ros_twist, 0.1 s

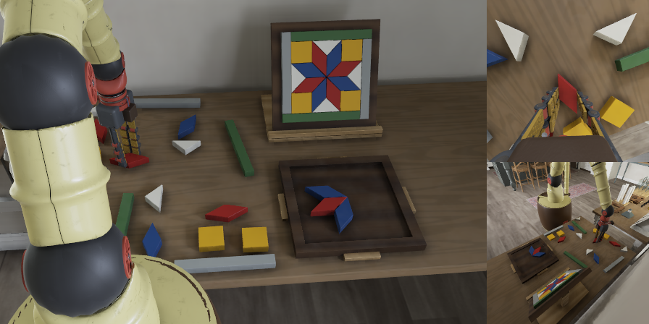R 600 52 32, -1 0 -100, -92 40 0, 38. Base. Camera -317 -177 870, 72 -6 -70, -8 -100 0

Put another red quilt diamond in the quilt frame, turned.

twist: {linear: {x: 0.004, y: 0.002, z: 0.059}, angular: {x: 0.00, y: 0.00, z: 0.00}}
gripper: {position: 0.031}
cmd_vel: {linear: {x: 0.000, y: 0.000}, angular: {z: 0.00}}
